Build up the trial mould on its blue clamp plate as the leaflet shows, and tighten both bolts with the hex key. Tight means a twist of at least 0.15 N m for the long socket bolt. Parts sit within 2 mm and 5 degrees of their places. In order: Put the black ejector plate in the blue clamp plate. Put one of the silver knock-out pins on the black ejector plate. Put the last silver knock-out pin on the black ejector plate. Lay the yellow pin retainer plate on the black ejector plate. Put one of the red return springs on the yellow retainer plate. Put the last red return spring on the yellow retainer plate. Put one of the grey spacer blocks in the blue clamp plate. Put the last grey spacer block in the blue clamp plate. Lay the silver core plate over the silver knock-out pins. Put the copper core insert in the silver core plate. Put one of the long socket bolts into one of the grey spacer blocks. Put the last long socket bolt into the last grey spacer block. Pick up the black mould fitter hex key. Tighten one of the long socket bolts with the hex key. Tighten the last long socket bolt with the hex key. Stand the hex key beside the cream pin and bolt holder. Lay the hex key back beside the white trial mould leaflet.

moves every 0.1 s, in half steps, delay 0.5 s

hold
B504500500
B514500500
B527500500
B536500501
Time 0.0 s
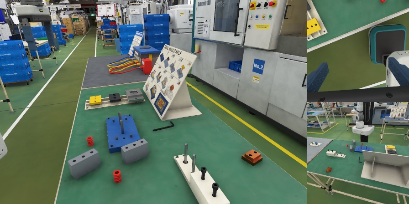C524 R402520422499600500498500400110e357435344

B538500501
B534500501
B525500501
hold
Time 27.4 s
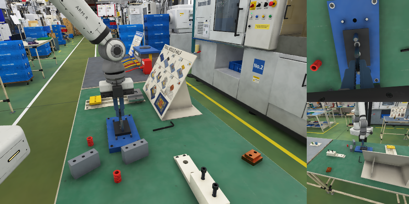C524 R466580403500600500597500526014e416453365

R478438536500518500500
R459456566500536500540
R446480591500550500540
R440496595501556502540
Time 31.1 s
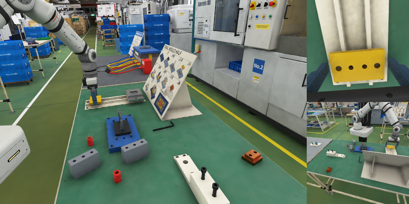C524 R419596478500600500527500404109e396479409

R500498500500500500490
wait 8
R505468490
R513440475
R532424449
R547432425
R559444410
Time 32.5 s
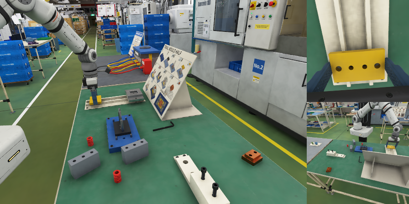C524 R419596478500600500527500404094e396479409

R560450405
R561458402
R563464401
R564468400
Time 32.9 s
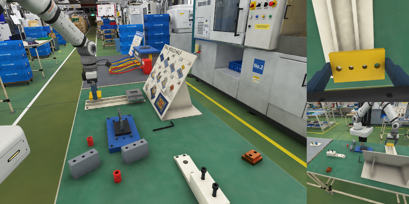C524 R425584470500600500527500404094e398468401

R564470400
R564472400
R564476400
R565480397
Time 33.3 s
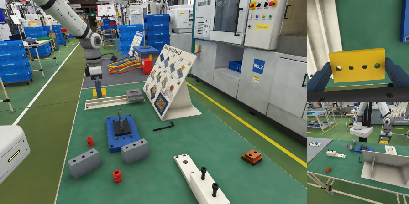C524 R437576450500600500527500404094e402458387

R565484397
R563488401
R558496411
R542510436
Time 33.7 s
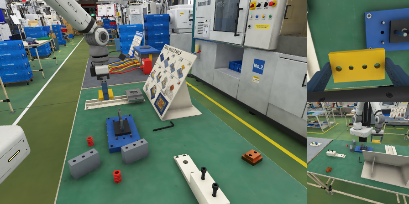C524 R450571431500600501527501404094e405452375

R526520460
R511518484
hold
hold
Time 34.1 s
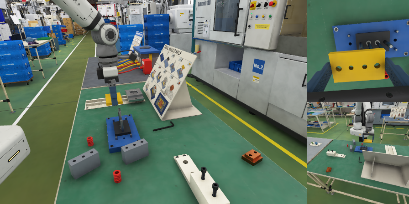C524 R462569411500600501527501404094e409449365

hold
R500498500
R501504497
R501508497
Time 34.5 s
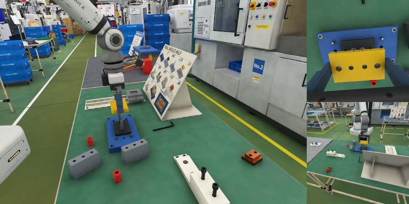C524 R466572406500600500526500404094e412450364

R500510500
R500510500
R500510500
R500508500
R500508500
R500508500
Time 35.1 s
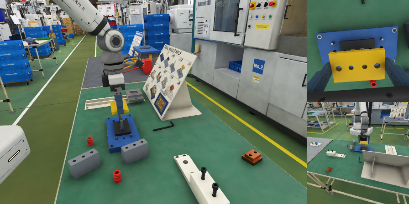C524 R466574406500600500527500404094e413451364

R499510498
R499510498
R498510501
R500510500
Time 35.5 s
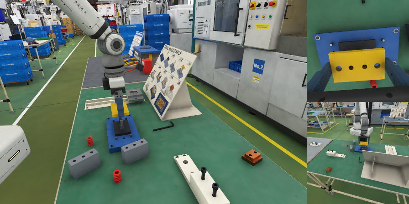C524 R466576406500600500526500404094e414452365

R500510500
R499508498
R500508500
R500508500
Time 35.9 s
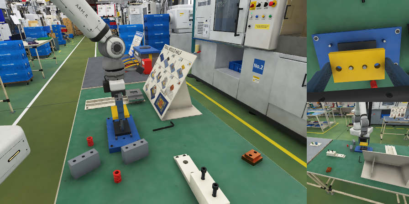C524 R466579406500600500526500404094e415453366

R500510500
R500510500
R500510500
R500510500
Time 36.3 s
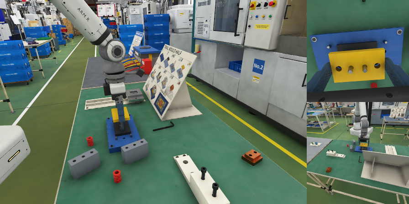C524 R466581406500600500526500404094e416454367

R500508500
R500510500
R500510500
R500510500
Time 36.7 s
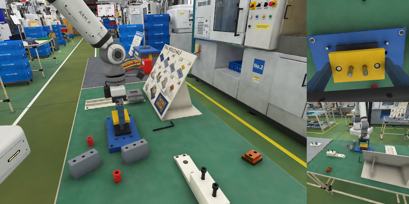C524 R466584406500600500526500404094e418455368

R500508500
R500510500
R500510500
R500510500
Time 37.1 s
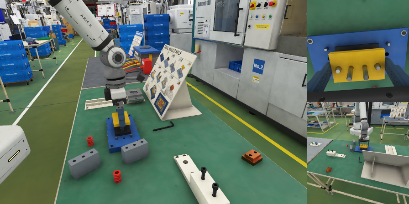C524 R466586406500600500526500404094e419456369

R500508500
R500510500
R500510500
R500510500
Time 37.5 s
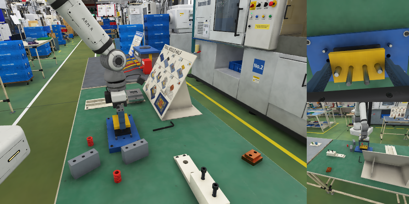C524 R466589406500600500526500404094e420457370

R500508500
hold
hold
hold
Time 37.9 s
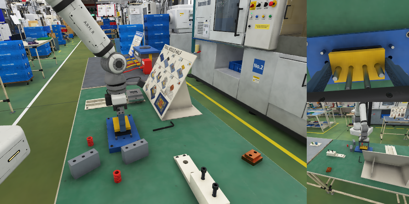C524 R466591406500600500526500404094e421459371

hold
R500500500500500500510
hold
hold
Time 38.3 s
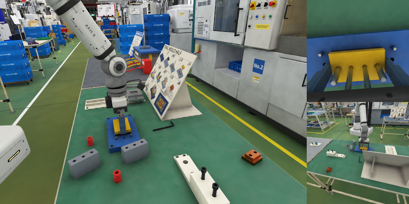C524 R466593406500600500526500404094e422459371

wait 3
R499490498
R499464498
R499434498
R499408498
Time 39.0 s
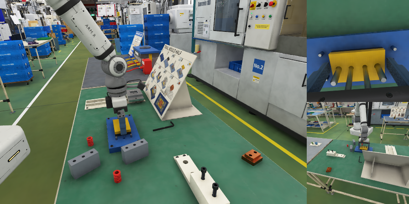C524 R466593406500600500526500404104e422460371

R492400495500496500460
R476406484500482500460
R456430471498464501460
R438476459498446501460
R430522452498438501460
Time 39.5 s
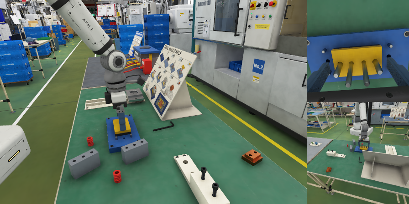C524 R466584406500600500526500404104e416454367

R427556452500436500460
R432568456500440500466
R439576460500448500500
R454572468500460500500
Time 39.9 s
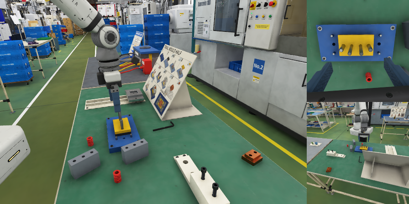C524 R460568402500600500542500409085e405445359

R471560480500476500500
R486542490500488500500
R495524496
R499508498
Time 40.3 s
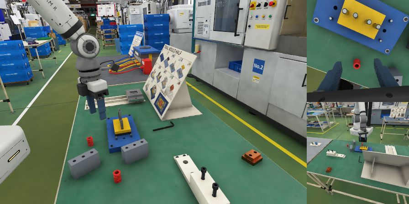C524 R446579393500600500576500435049e404444359

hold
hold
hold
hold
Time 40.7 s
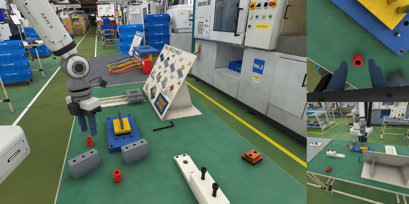C524 R441590389500600500586500448038e408448362

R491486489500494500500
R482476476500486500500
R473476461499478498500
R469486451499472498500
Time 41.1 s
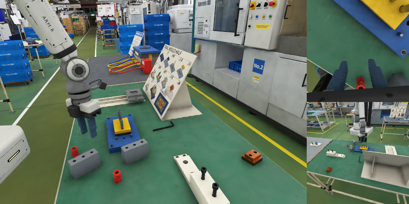C524 R441590389500600500585500448038e408448362

R469498451498470501500
R471508454498474501500
R478520469500482500500
R488524481500490500500
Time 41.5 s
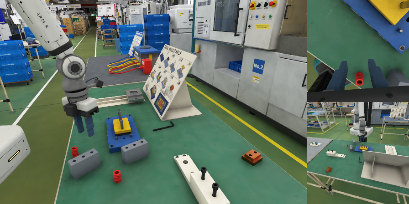C524 R438587385500600500589500455038e404445358

R496518493
hold
hold
hold
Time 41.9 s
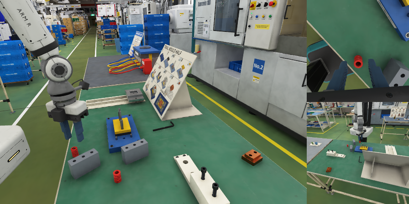C524 R432588376500600500596500472038e403443355

hold
hold
hold
R500502500
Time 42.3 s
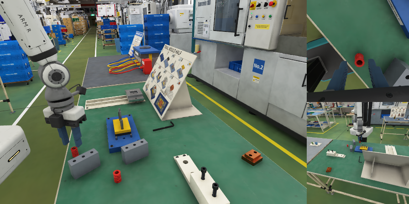C524 R431590375500600500596500473038e405444356

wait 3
R502514496
R505528492
R504536495
R502530499
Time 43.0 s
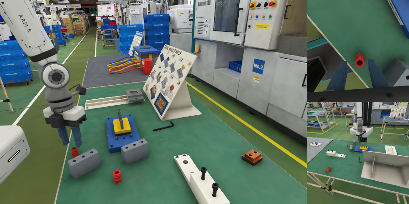C524 R431590375500600500596500473038e405444356

R498518501
hold
hold
hold
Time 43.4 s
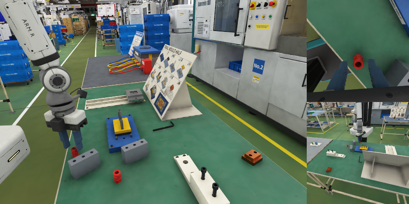C524 R432595374500600500596500473038e409447358

R500500500500500500463
hold
hold
hold
hold
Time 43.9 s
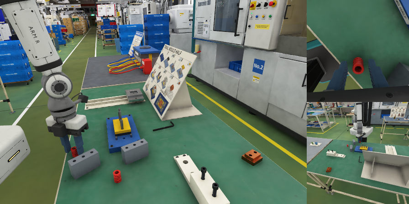C524 R432597374500600500596500473038e412448360

hold
hold
hold
hold
hold
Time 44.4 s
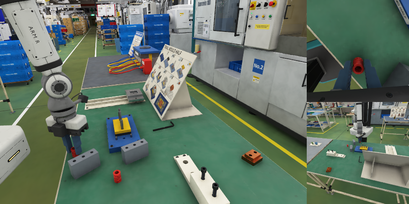C524 R432597374500600500596500473019e412448360

R507472507500496500500
R516442518500492500500
R532422539500486500500
R544420558500480500500
R554424570500474500500
R558428572500470500500
R560434576500470500500
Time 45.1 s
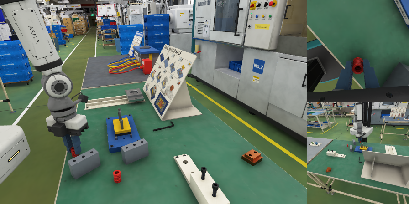C524 R433594375500600500597500475018e407445357

R565440580500468500500
R567450583500468500500
R567466583500466500500
R561498577500470500500
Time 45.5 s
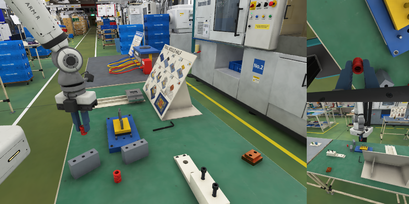C524 R442578387500600500599500490018e400442355

R551530565502476499500
R532546539502486499500
R513546518
R502530503
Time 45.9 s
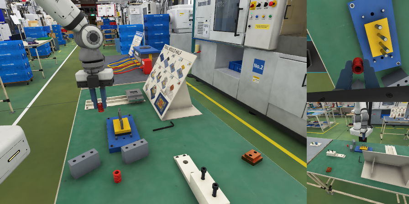C524 R455567403500600500599500512018e404445360

hold
hold
hold
hold
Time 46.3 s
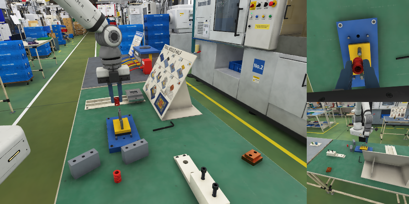C524 R463573414500600500596501526018e412452368

R499502498
R499506498
R497510499
R498512501
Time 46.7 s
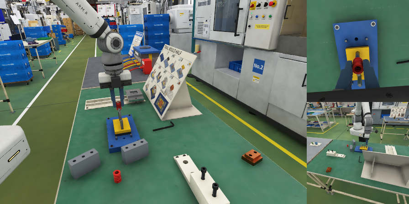C524 R463575414500600500597500526018e413453369

R500512500
R500512500
R500512500
R500512500
R500512500
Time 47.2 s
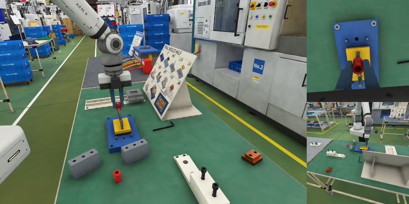C524 R463577414500600500597500526018e413453370

R500512500
R500512500
R500512500
R500512500
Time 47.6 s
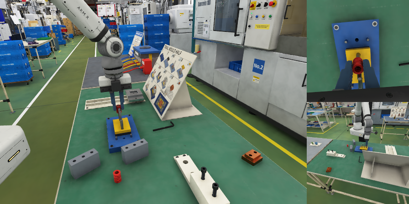C524 R463579414500600500597500526018e414454370

R500512500
R500512500
R500512500
R500512500
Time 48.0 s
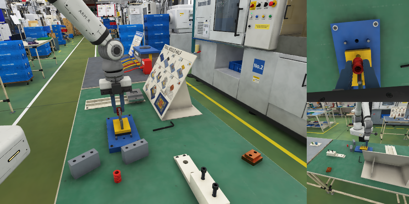C524 R463582414500600500597500526018e416455371

R500510500
R500510500
R500508500
hold
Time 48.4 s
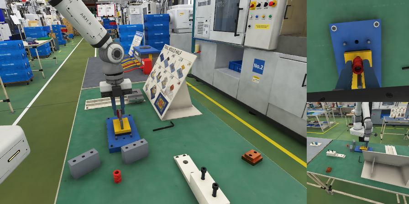C524 R463585414500600500597500526018e417457372

hold
hold
R500500500500500500512
hold
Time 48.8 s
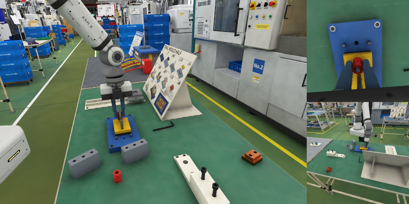C524 R463587414500600500597500526018e418458373

hold
hold
hold
hold
R499484498
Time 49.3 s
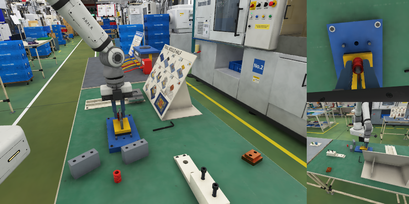C524 R463587414500600500597500526024e418458373

R499456498
R499428491
R502410477
R507420451500500500508
R511446420
R514478399
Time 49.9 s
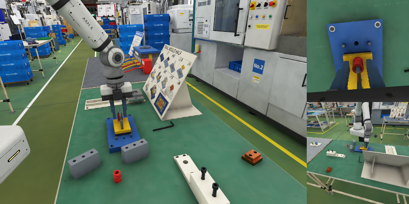C524 R463585414500600500597500526030e416456372

R516500391
R516516391
R514524392
R514530394
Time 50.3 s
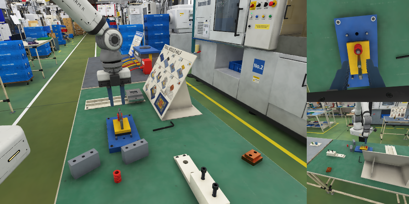C524 R464570408500600500597500526030e409448362

R514536394
R515540396
R515546396
R514548403
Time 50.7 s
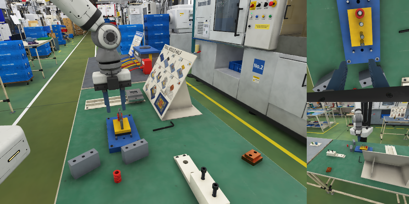C524 R467570386500600501597500526038e410445352

R513550412
R508548431
R505544456
R503532479
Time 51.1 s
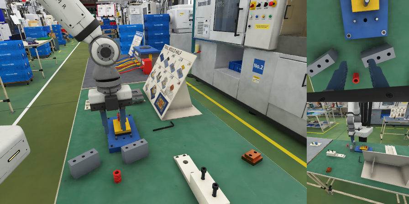C524 R470577365500600501597500526038e415446345

R501516494
hold
hold
hold
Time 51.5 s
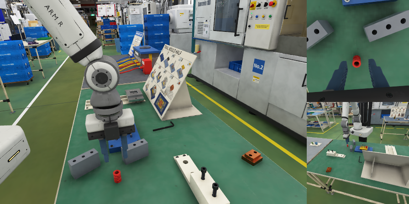C524 R472587349500600501597500526038e423450339

R499516498
R497530499
R497538499
R498530501
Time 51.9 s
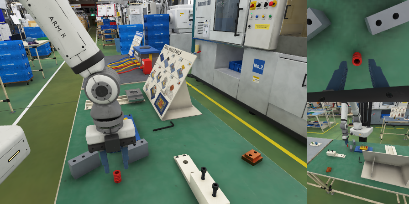C524 R472590347500600500597500526038e425451339

R498518501
R500506500
hold
R500500500500500500462
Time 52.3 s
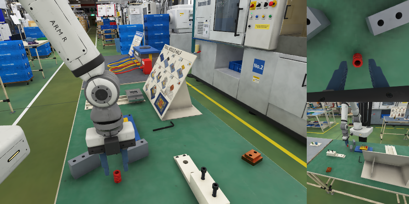C524 R472594347500600500597500526038e428454340

R500500500
hold
hold
hold
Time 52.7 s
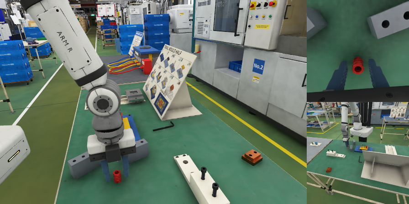C524 R472597347500600500597500526038e430455340

hold
hold
hold
R499468503
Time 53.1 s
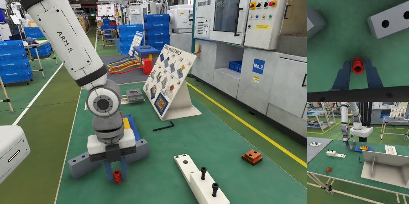C524 R472597347500600500597500526020e430455340

R498434511
R497408533
R493408556
R494418580
R492430595
R491444605
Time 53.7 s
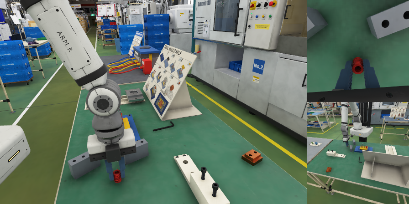C524 R472594348500600500597500526019e425452340

R492456611
R490470615
R491482617
R491502610501500502500
